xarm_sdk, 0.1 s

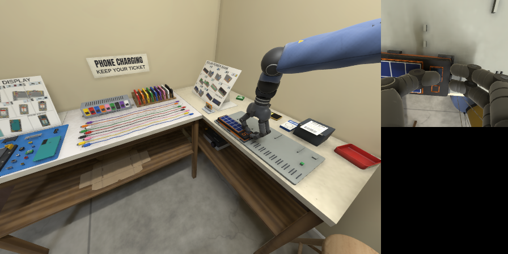R 739 -62 39, 1 0 -100, -60 -80 0, 15, tips 0 -19 156, 15 19 160, -15 19 160. Camera 136 30 476, 74 31 -60, 38 -92 0
arm.set_servo_cartesian([738.9, -61.9, 38.5, -179.9, -0.4, -36.8])
arm.set_gripper_position(84)
arm.move_thumb(0.0, -18.8, 156.3)
arm.move_index(15.2, 18.8, 160.4)
arm.move_middle(-15.2, 18.7, 160.5)

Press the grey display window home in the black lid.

arm.set_servo_cartesian([738.1, -63.3, 27.9, -180.2, -0.3, -36.8])
arm.set_gripper_position(93)
arm.move_thumb(0.0, -20.3, 158.5)
arm.move_index(15.2, 18.8, 160.5)
arm.move_middle(-15.2, 18.8, 160.4)
